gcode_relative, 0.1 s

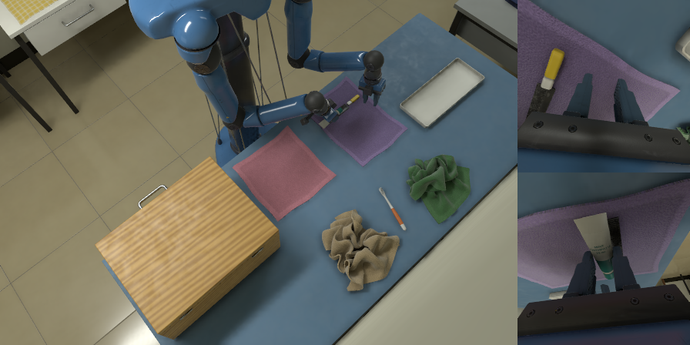R 328 160 880, 3 46 -88, -100 7 0, 27. L 383 332 873, 16 -1 -99, 93 33 15, 34. Base. Camera 945 -637 2425, -37 24 -90, 66 75 -7

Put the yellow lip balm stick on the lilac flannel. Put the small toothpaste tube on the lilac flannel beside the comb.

T1 G91 G1 X-2.4 Y8.0 Z-3.2 A-0.1 B0.0 C0.8 S25.3
T2 G91 G1 X9.7 Y3.1 Z1.4 A0.1 B-1.8 C2.9 S33.7
